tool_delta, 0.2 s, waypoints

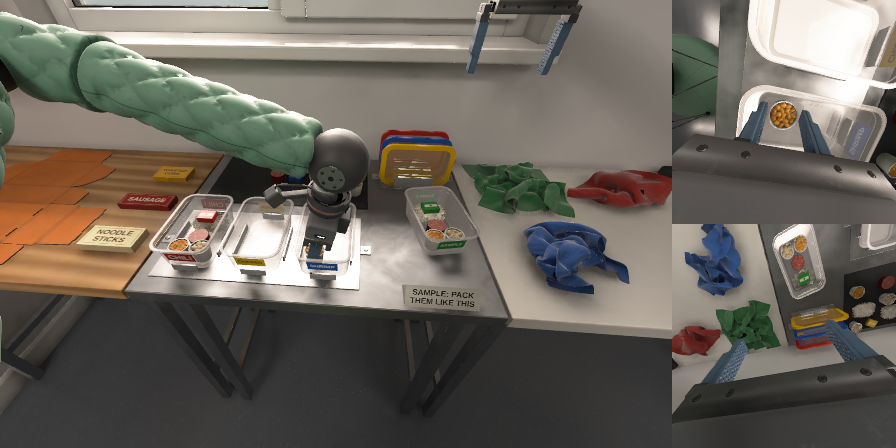R 296 129 543, 0 100 0, -100 0 8, 110. L -43 406 372, -22 97 10, 10 -8 99, 44. Head 5 42. Camera 1267, 0 68 74, 100 0 0

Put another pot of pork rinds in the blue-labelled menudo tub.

R500500500500500500500 L500499498511495501500
